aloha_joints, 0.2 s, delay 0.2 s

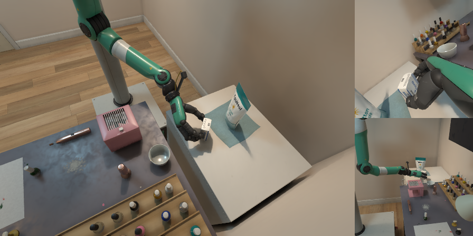R joints -30 -10 86 -64 -27 144, 592 223 25, 61 61 -50, 71 -71 0, 58, tips 22 18 153, 30 96 155, 6 96 154. Camera 856 -53 640, -48 28 -83, 46 89 3
[-0.529, -0.172, 1.507, -1.118, -0.467, 2.509, 0.48, 0.022, 0.018, 0.153, 0.030, 0.096, 0.155, 0.006, 0.096, 0.154]

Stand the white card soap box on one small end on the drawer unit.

[-0.530, -0.172, 1.507, -1.116, -0.469, 2.505, 0.56, 0.022, 0.013, 0.153, 0.030, 0.102, 0.155, 0.006, 0.102, 0.154]
